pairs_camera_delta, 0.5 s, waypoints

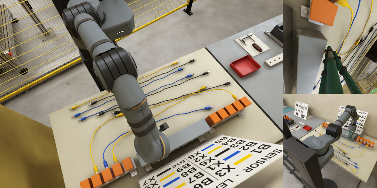R 11 218 730, -8 23 97, -99 -9 -6, 19. Base. Camera 1683, -4 -45 -89

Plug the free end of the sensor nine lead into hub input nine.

position x=-2 y=-2 z=+1 grip=+15 | base forward=+0 left=+0 turn_left=+0.0
